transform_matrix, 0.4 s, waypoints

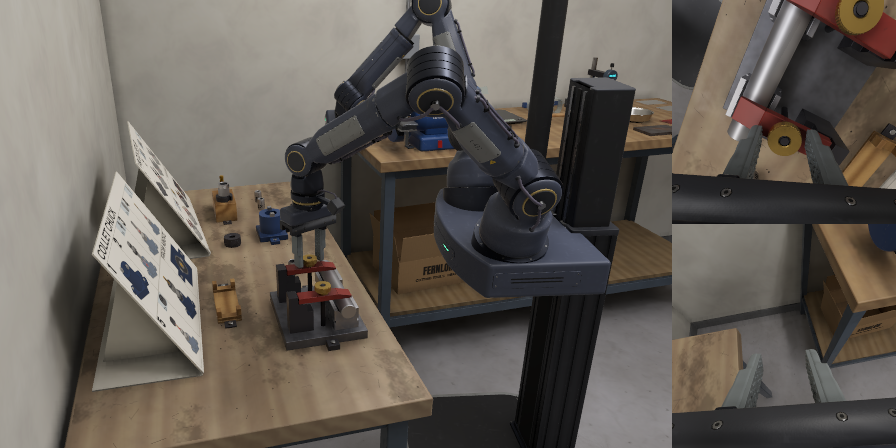R 388 -486 1048, 6 -73 -69, -100 -8 0, 42. L 500 166 963, 0 0 -100, 83 55 0, 43. Base. Camera 510 1313 1542, -5 -91 -40, -100 6 0
right matrix: 0.055 -0.997 0.062 0.388 -0.684 -0.083 -0.725 -0.486 0.728 -0.002 -0.686 1.048; gripper: 0.042
left matrix: -0.553 0.833 -0.001 0.500 0.833 0.553 0.001 0.166 0.002 0.000 -1.000 0.963; gripper: 0.043
base: 0.000 0.000 0.000

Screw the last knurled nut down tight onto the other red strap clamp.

right matrix: 0.055 -0.997 0.062 0.388 -0.684 -0.082 -0.725 -0.486 0.728 -0.002 -0.686 1.048
left matrix: -0.555 0.832 -0.002 0.500 0.832 0.555 0.001 0.166 0.002 -0.001 -1.000 0.963; gripper: 0.000
